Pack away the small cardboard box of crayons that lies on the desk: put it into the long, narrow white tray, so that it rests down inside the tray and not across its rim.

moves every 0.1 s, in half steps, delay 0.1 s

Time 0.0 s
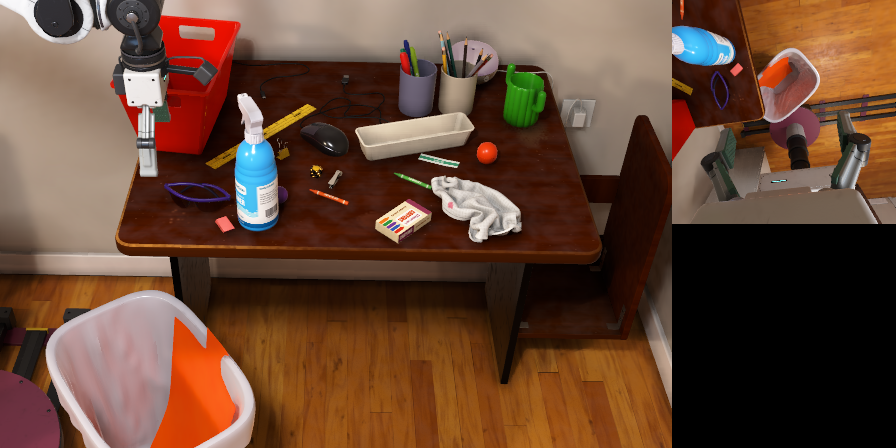C540 R437709540500600500501500400126e326589536

hold
R508504496
R522512491
R549526482500504498500
R577538473500508496500
R600550464500514494500
R614556459500518492500
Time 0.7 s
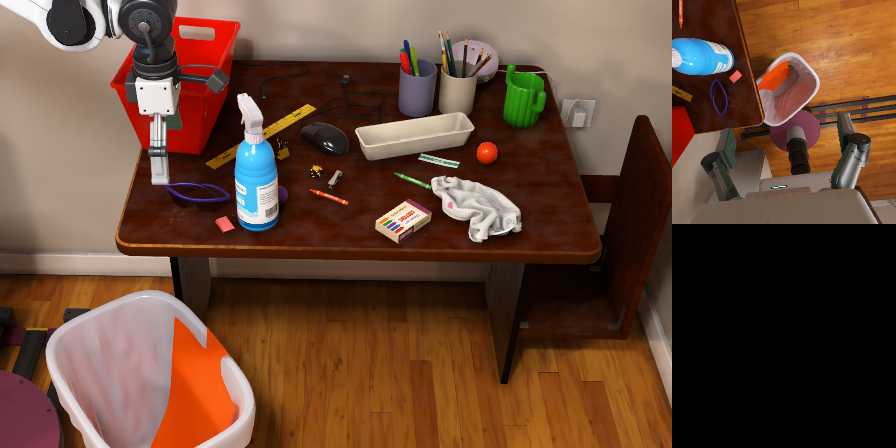C540 R443712538501600500499500400126e333591536

R620560457499524488500
R620560457497530486500
R620560455497534484500
R620558455497536482500
R620558455495538482500
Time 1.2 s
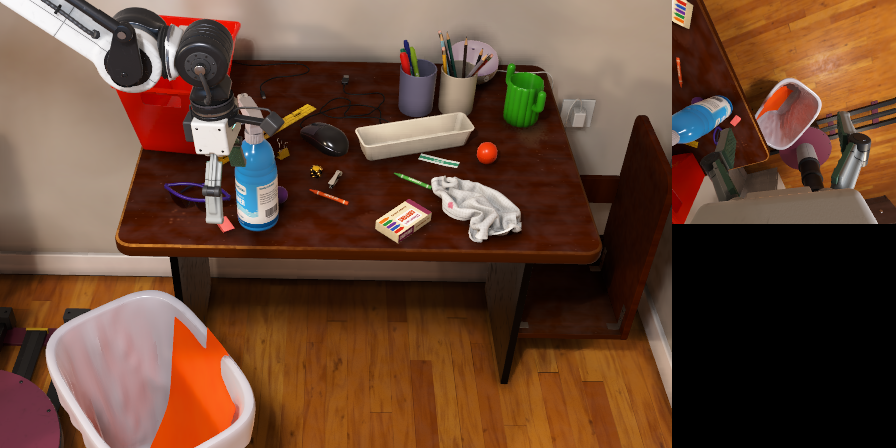C540 R467724529508600499482500402126e357598534

R620558455493540482500
R622558457493542482500
R622560455491542482500
R620558455491540484500
R620560455491536484500
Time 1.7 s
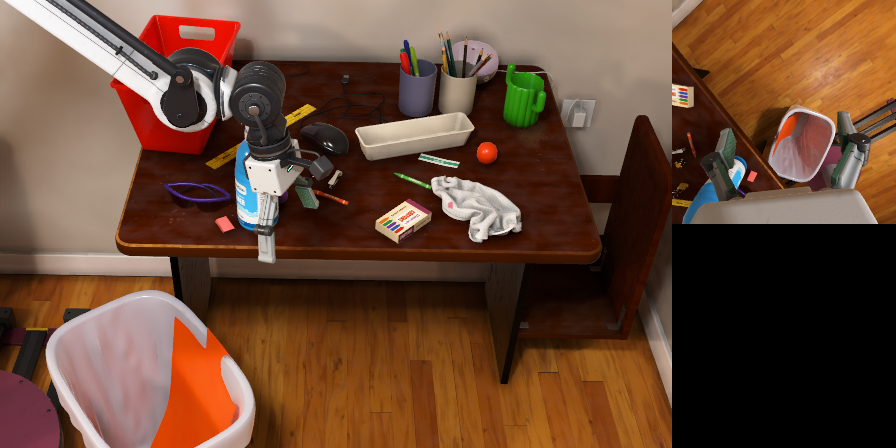C540 R493736519518598491455500411126e377609531

R620558455491534486500
R620558455491530488500
R620558455492526490500
R620558457494520492500
R614556459496514494500
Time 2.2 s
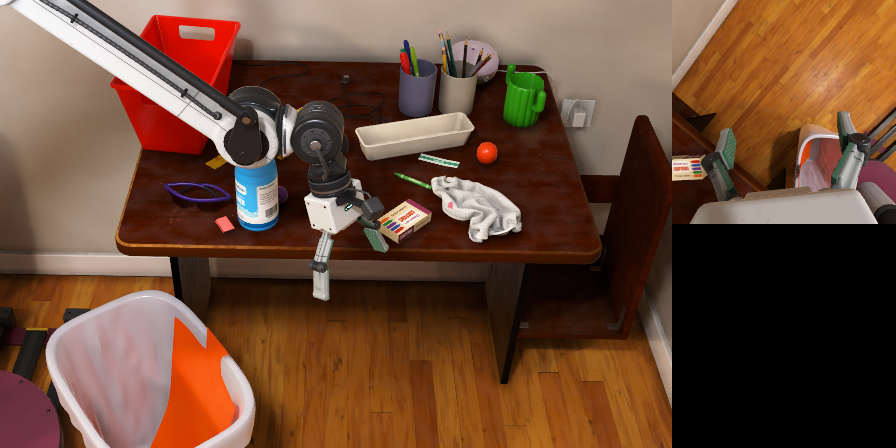C540 R517749510523595480435499424126e396627530

R606552460496508496500
R585544468
R565532477
R539518488
R520508495
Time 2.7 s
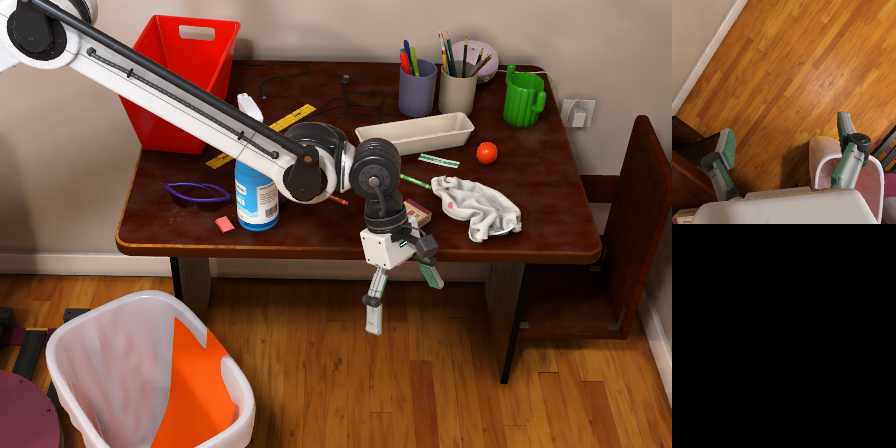C540 R538760502524594476430500429126e410647527

hold
hold
hold
B500501500
B500507500
B500517500
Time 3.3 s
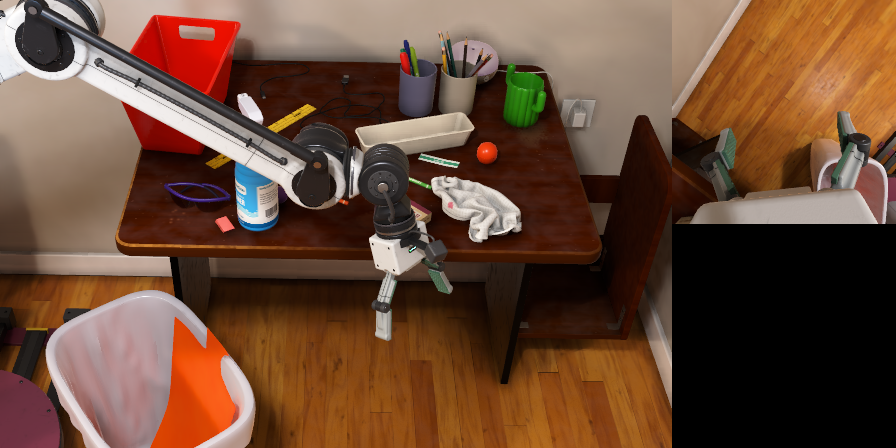C540 R540761501524594476430500429126e412650527

B501529500
B501541500
R500500500 B501551500
B501559501
B501564501
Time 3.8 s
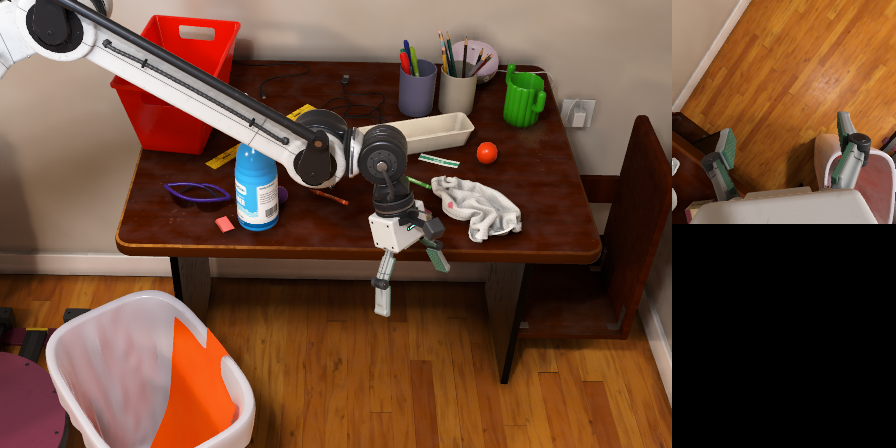C540 R540760517524594476430500429126e412650542

B501568500
B501570500
B501570500
B502568501
B502563501
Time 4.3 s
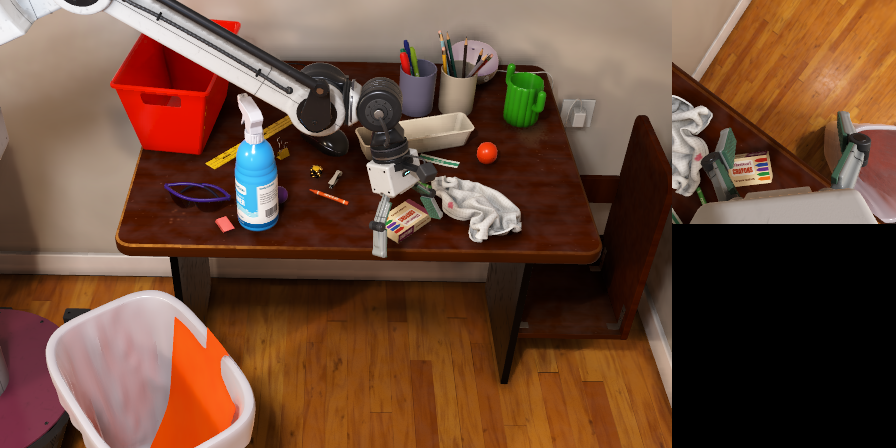C540 R540760552524594476430500429126e412650577

B501556500
B500547500
B501537500
B501527500
B500515500
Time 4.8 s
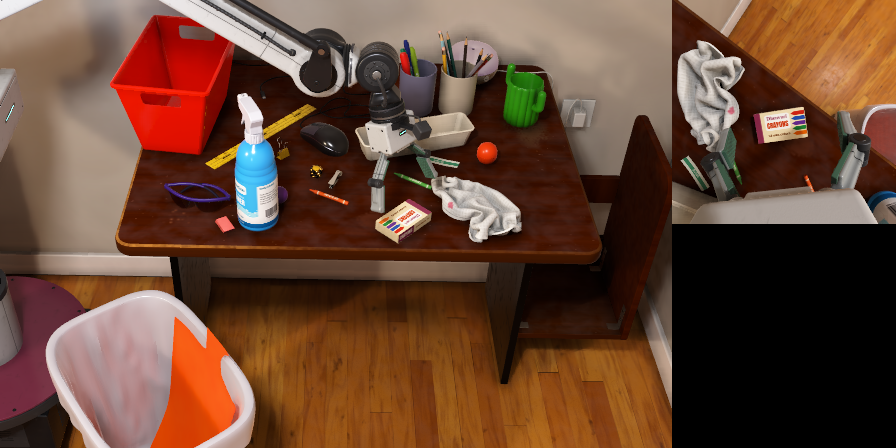C540 R541760580524594476430500428126e412650604

hold
hold
hold
hold
hold
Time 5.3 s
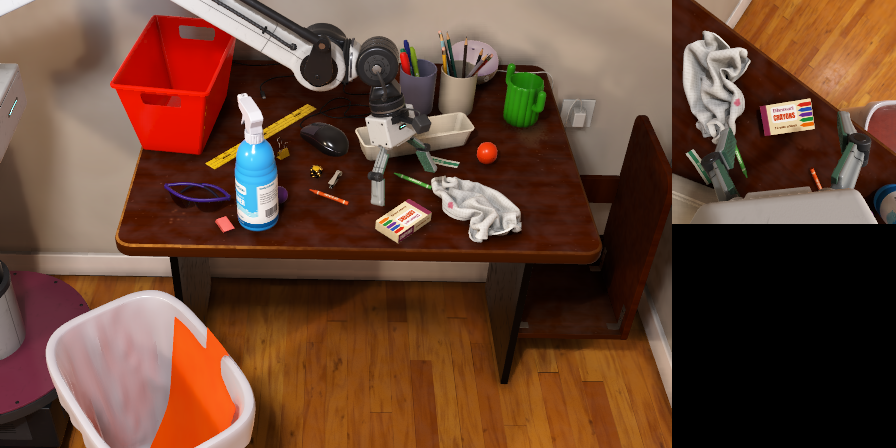C540 R541760583524594476430500428126e412650608

hold
R498510500500500500482
R496522502
R496540502
R496554500
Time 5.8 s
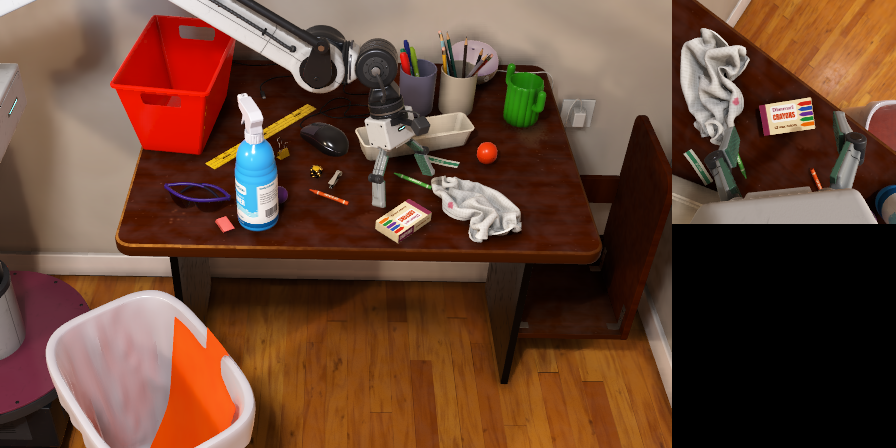C540 R540762583524594476430500428113e412650608

R498562498500502500500
R502562496
R504556494
R504548494
R504536496
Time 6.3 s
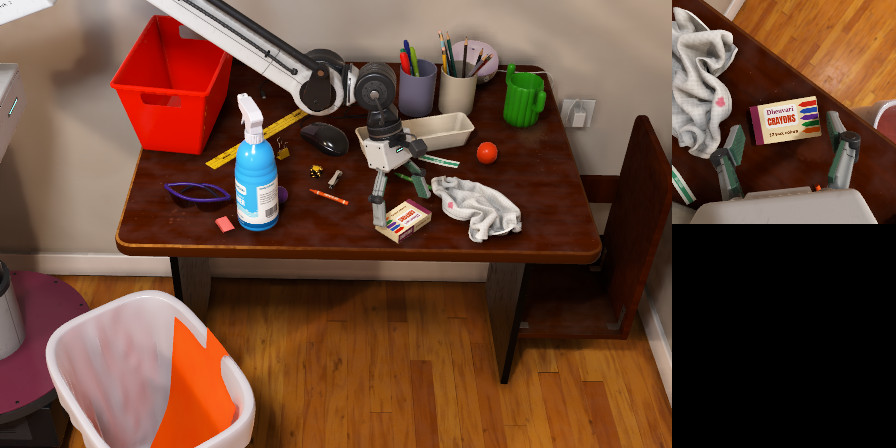C540 R541774583524594476430500429108e415657608

R502524498500500500482
hold
R500506498
hold
hold
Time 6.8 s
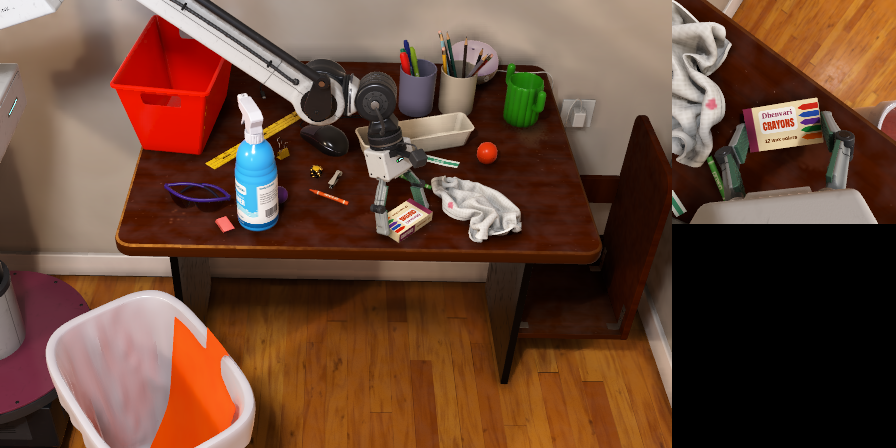C540 R541778583524594476430500429096e417661607

hold
R500502500500500500493
R500502500500500500504
hold
hold
R500490500500498500500
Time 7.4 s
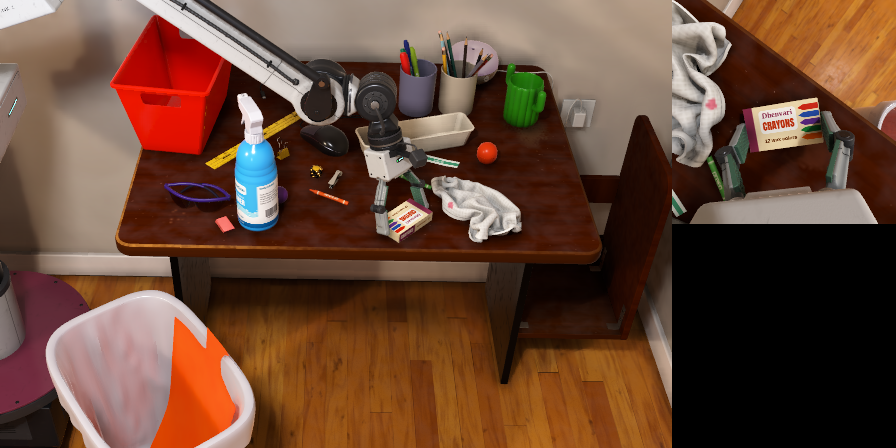C540 R541778583524594476430500429095e417661607

R500476504500494500500
R497454514500480500500
R497440526500466500500
R496438538500450500500
R498444546502440500500
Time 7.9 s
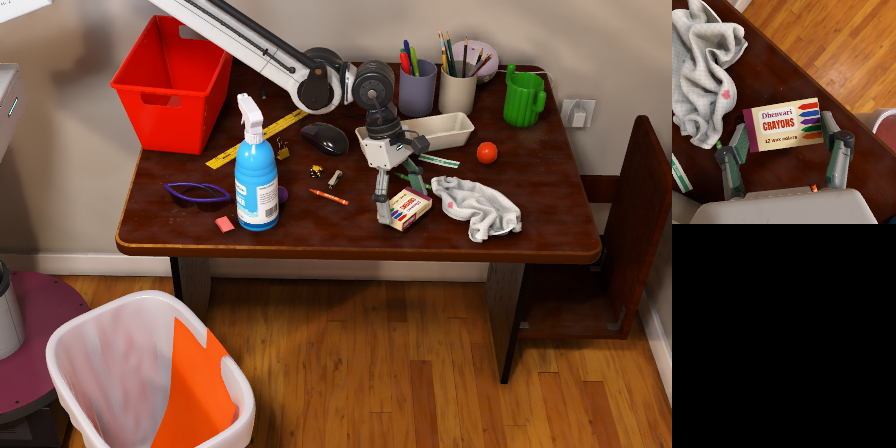C540 R541771585527594479439500421095e415656608

R498456552504434504500
R500464554504432506500
R498470554503430512500
R500474552503430514500
R498478552503432518500
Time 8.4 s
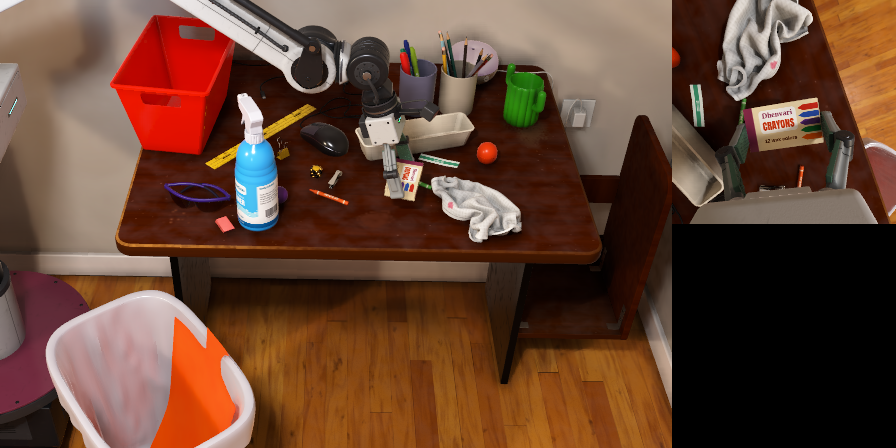C540 R540763596529595494482500402095e411647609

R498482550501432520500
R498486552499432522500
R498488550495432522500
R498490548493434524500
R498490548491436524500
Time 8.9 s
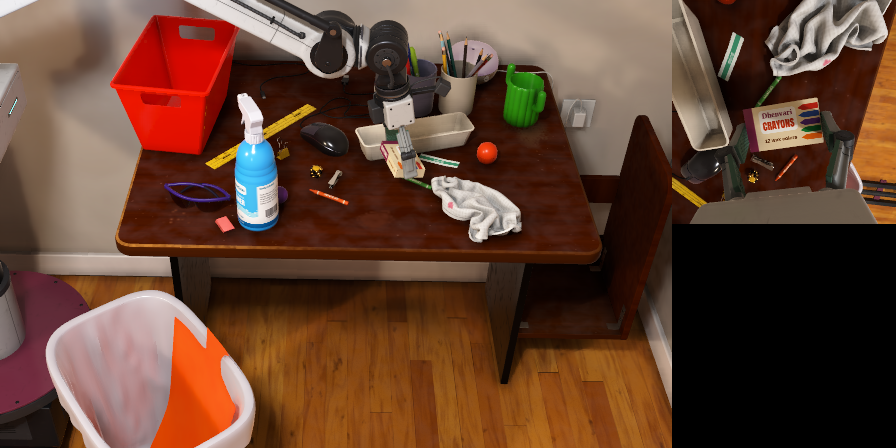C540 R540759606514599505531500405095e413651610

R498490548487436523500
R498492550485434521500
R500492548483434519500
R500494548481436519500
R500496546477436517500
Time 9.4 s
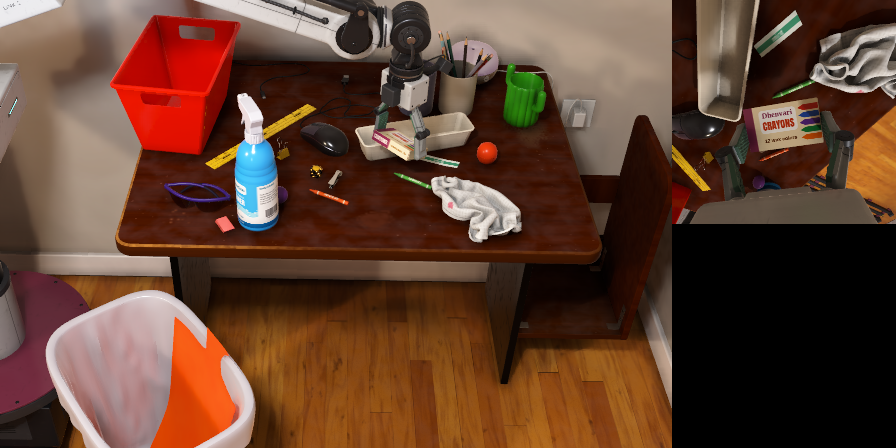C540 R540757616498600498571500430095e418662616

R500496548475436517500
R502496548473436515500
R504496550473436511500
R504496550472436509500
R504496550472436507500
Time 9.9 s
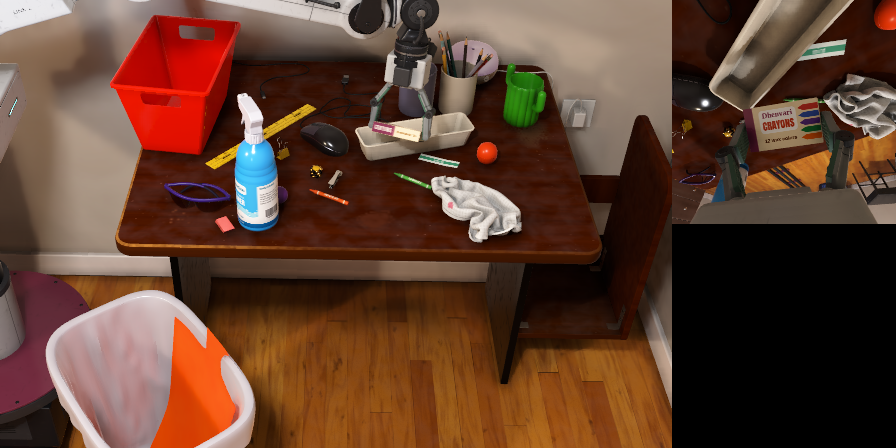C540 R540756626492597478595500469095e420671626

R506498552470436503500
R506500554470438501500
R505500556472440497500
R507502556478446497500
R510502550484460497500
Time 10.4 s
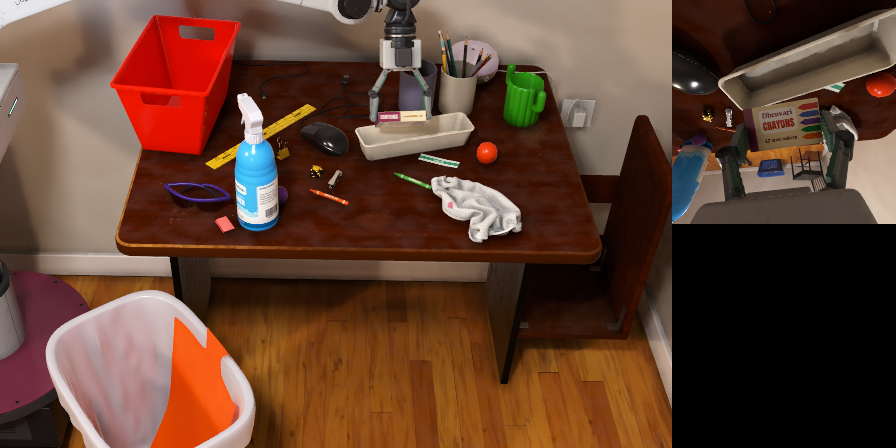C540 R541756637506590457599500514095e418668638

R508504542492476498500
R507502528
R503502514500496500500
hold
hold
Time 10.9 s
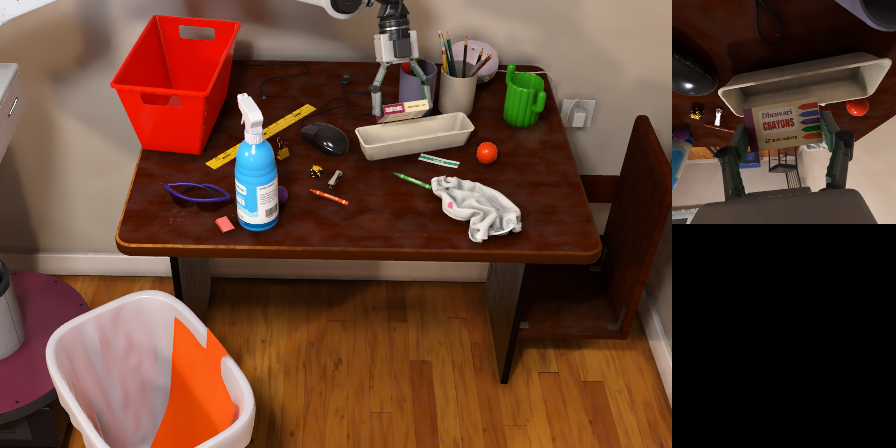C540 R543757644513588454596500528095e416666643

hold
R500506500
R500516500
R500528502
R500538502500502500500
R500544502
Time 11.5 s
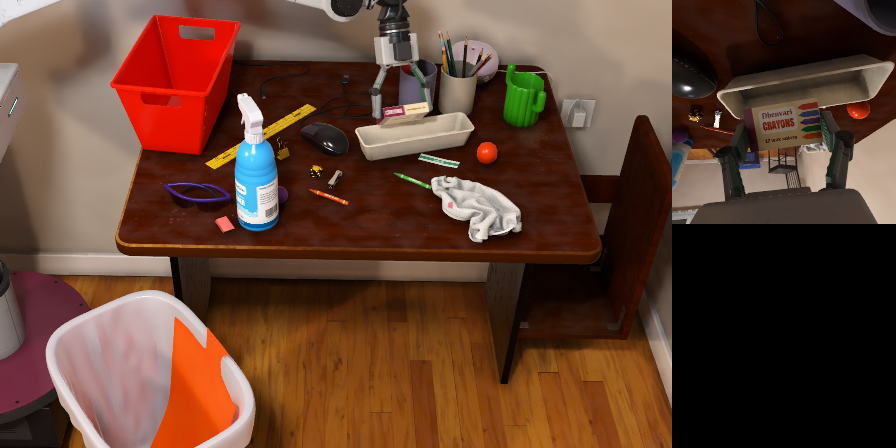C540 R543759644513588454596500528095e416668643

R500544500
R498542500
R498540500
R500536500
R500530500
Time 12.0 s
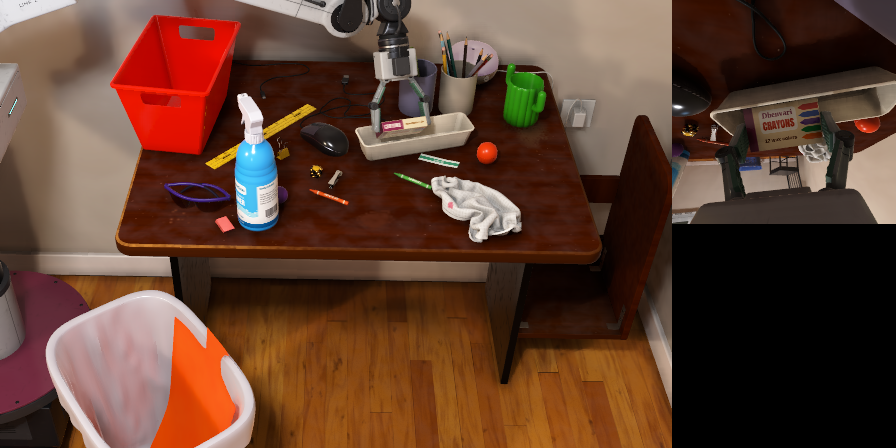C540 R542768644513588454596500527095e418673643

R500522500
R500514500
hold
hold
hold
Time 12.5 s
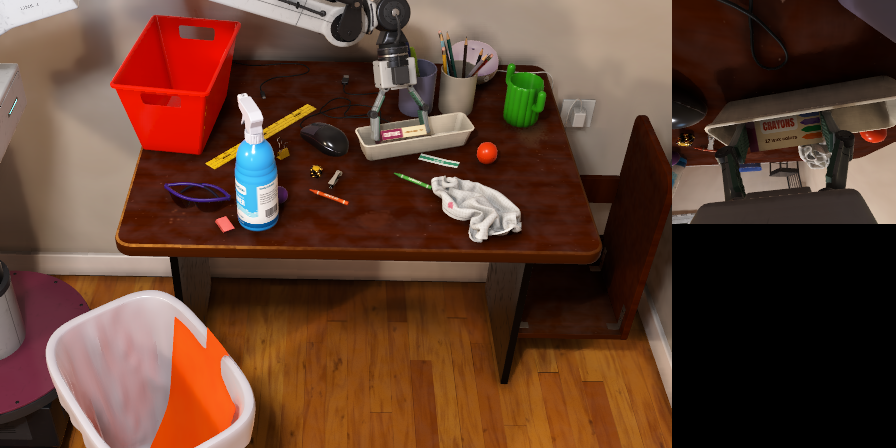C540 R543772644513588454596500527095e419676644

R500500500
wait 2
R500500500500500498513
hold
R500492502
R498484504
R496468506
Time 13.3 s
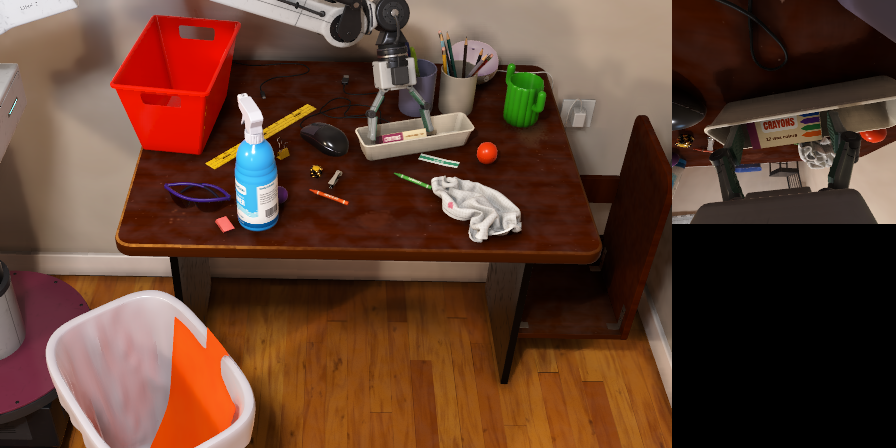C540 R543772644513588454596500527109e418676644

R494452508500500500517
R490436510
R483426511
R477420513
R471420513
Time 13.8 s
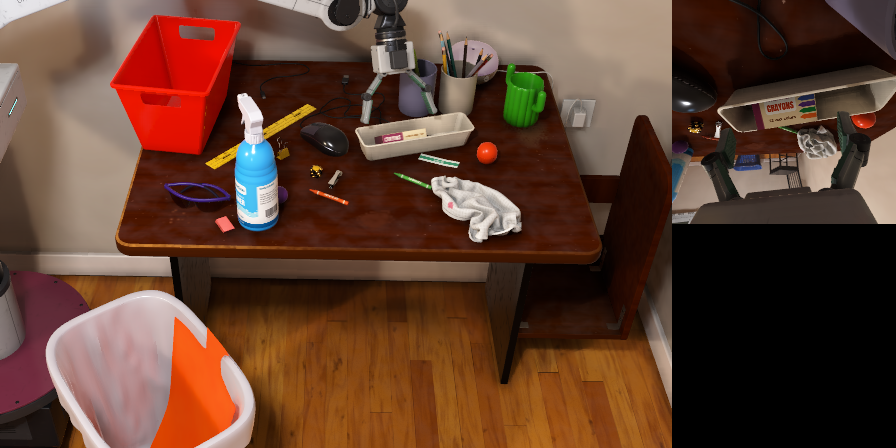C540 R541762646513588454596499527126e416668644

R467420513
R463422510
R464426508
R468434507
R476448505
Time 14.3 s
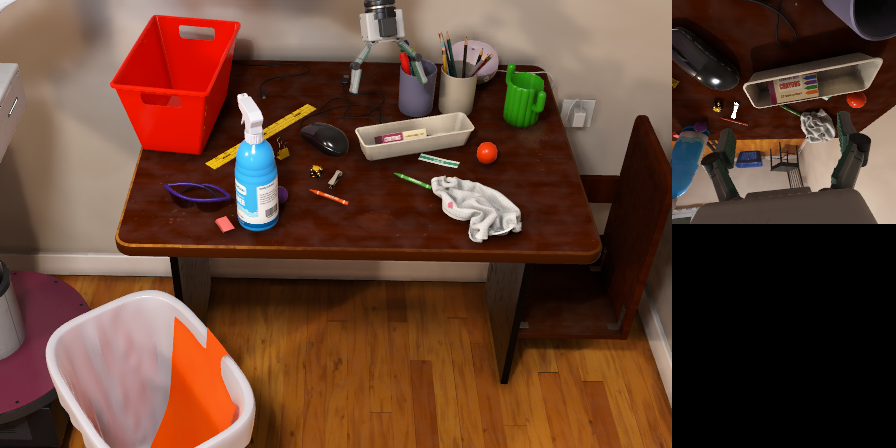C540 R534746649514588454596499527126e410652644

R484462503
hold
R496490502
hold
hold
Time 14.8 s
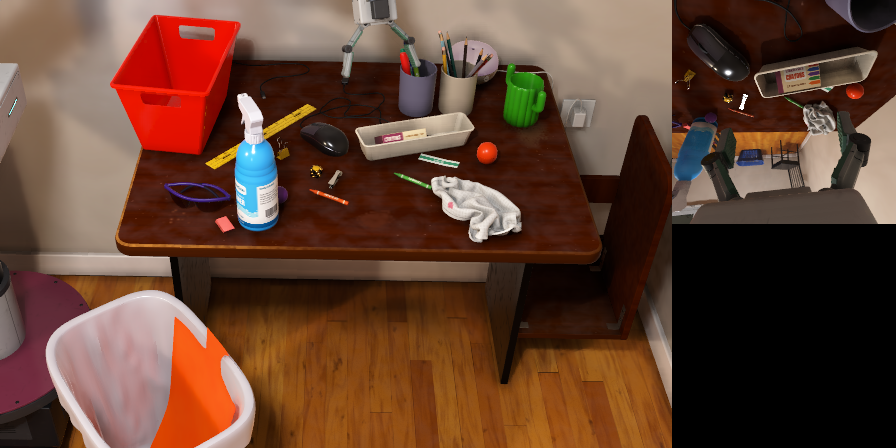C540 R531738649514588454596499527126e406645644

hold
hold
hold
hold
hold
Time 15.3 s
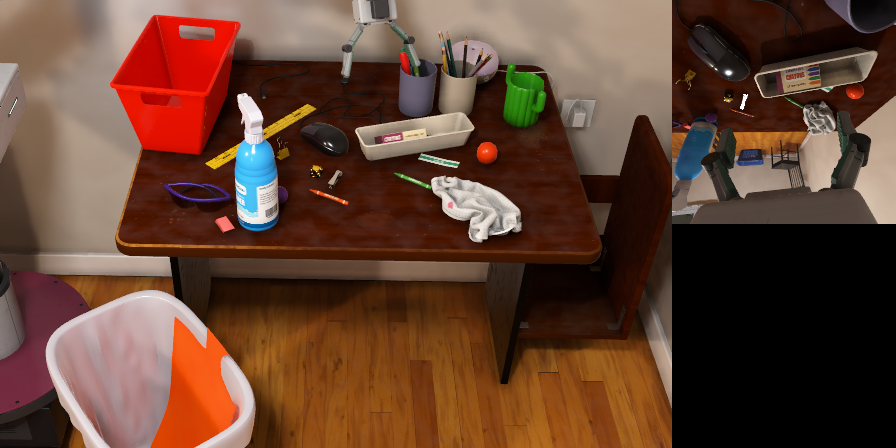C540 R531738649513588454596499527126e406645644

hold
hold
hold
hold
hold
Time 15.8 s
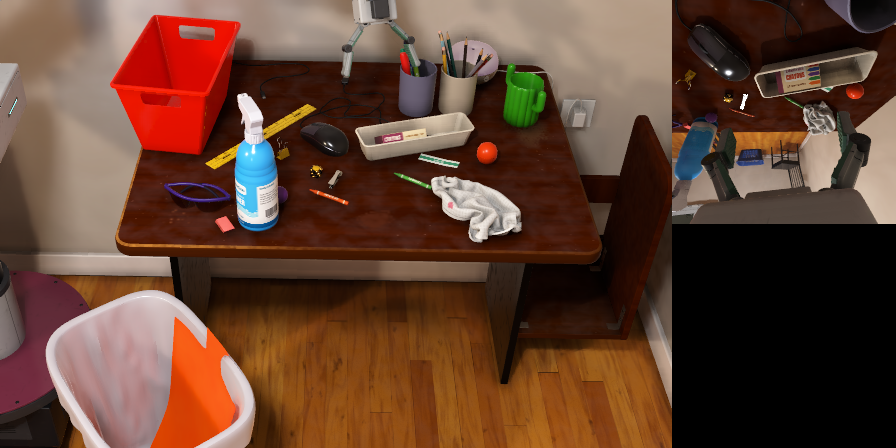C540 R531738649513588454596499527126e406646644

done
